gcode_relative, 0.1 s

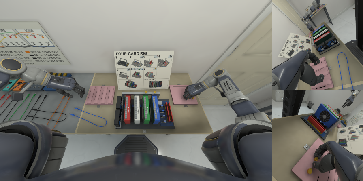R 431 -401 30, -1 0 -100, -17 98 0, 15, tips 15 32 125, 24 61 126, 6 62 125, -10 41 66, -22 39 59. L 351 332 208, 0 0 -100, -18 98 0, 39, tips 15 -20 124, 23 -73 125, 7 -74 125, -10 -40 66, -21 -39 59. Base. Head 0 57. Camera 103 0 646, 54 0 -84, 0 -100 0

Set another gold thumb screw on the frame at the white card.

T1 G91 G1 X0.0 Y0.0 Z0.0 A0.0 B0.0 C0.0 S5.4
T1 M100 (thumb) 0.0 1.8 0.0
T1 M100 (index) 0.0 -2.3 0.0
T1 M100 (middle) 0.0 -2.0 0.0
T2 G91 G1 X0.0 Y0.0 Z0.0 A0.0 B0.0 C0.0 S38.6
